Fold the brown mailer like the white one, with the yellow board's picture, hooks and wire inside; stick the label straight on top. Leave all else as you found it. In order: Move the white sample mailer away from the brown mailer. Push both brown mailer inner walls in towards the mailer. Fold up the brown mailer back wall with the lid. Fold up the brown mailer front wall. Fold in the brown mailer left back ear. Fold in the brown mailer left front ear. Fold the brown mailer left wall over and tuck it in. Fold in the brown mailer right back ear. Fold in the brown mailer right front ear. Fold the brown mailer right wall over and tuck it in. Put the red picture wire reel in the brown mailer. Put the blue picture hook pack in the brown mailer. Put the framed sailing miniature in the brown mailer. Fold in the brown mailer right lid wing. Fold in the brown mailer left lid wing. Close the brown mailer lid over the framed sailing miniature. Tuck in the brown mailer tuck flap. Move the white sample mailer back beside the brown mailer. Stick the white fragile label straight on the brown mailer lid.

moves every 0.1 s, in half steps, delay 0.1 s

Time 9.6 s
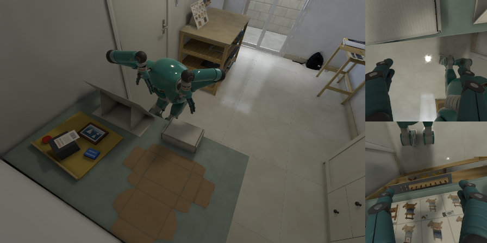C549 R443702500501600500581500441126t500425646i512574647m488574647e384668540 L514702457500600500420500560126t500575645i512426647m488426647e571666500

hold
R502494501e501506493 L500494500e505504491
R502482501e503512481 L502482501e511506478
R502466501e505508475 L502466501e513498469
R502454501499500502500e511496478 L502454501499500502500e510488467
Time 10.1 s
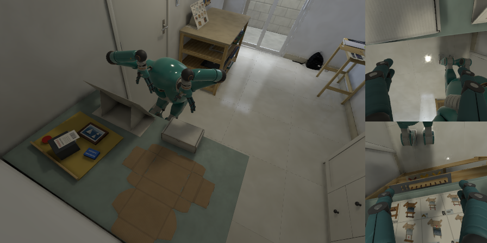C549 R443699501501600500581500441126t500425646i512574647m488574647e384669538 L514700458499600500420499560126t500575645i512426647m488426647e572667498

R500444500e513482485 L500444500e504482467
R500450500e511472493 L500448500e501478472
R500454500e506462502 L500454500e500476476
R500456500e505458507 L500458500e498476477
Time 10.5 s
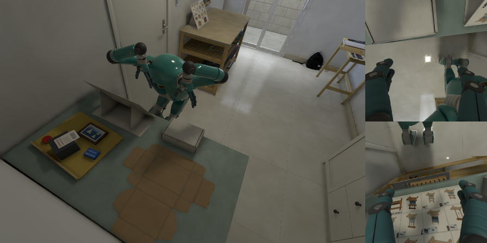C549 R443688501500600500581500441126t500425646i512574647m488574647e387665535 L514688458499600500420499560126t500575645i512426647m488426647e573664491

R498458499e503458508 L498458499e497478476
R498466499e500462506 L498466499501500498500e497478479
R498478499501500498500e496470505 L498478499e500476487
R498492499 L498492499
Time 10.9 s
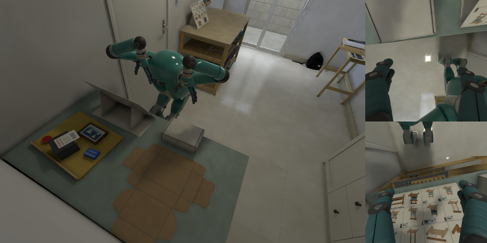C549 R443680501500600500581500441126t500425646i512574647m488574647e388657536 L514680458499600500420499560126t500575645i512426647m488426647e573659487

hold
hold
hold
hold
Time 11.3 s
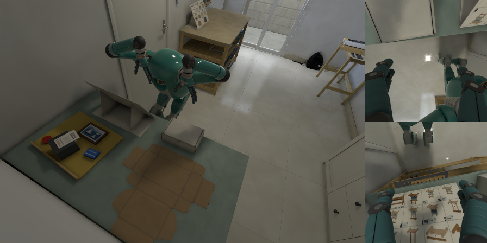C549 R443679500501600500581500441126t500425646i512574647m488574647e387655536 L514680457500600500420499560126t500575645i512426647m488426647e573657486

hold
hold
hold
R500500500
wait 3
B501503500
B503509500
B505514500
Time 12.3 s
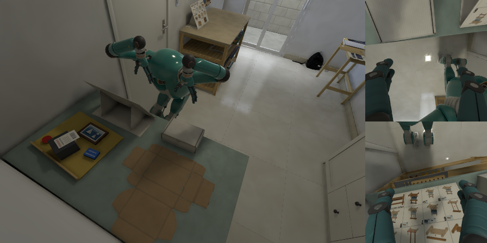C549 R443679500501600500581500441126t500425646i512574647m488574647e387655536 L514680457500600500420500560126t500575645i512426647m488426647e573657486

B507519500
B508524501
B509528501
B511531500
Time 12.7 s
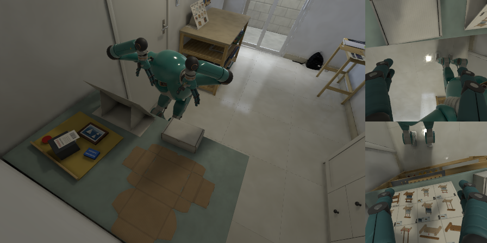C549 R447679494501600500581499441126t500425646i512574647m488574647e392655529 L518680451500600500420500560126t500575645i512426647m488426647e578657479

B512533500
B512535501
B512536501
B513537500
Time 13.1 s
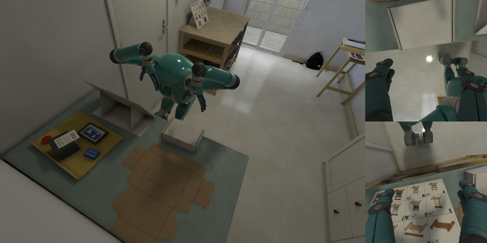C549 R456679481501600500581500441126t500425646i512574647m488574647e400655517 L527680438500600500420500560126t500575645i512426647m488426647e586657467

B513537500
B512536501
B511533501
B511530501
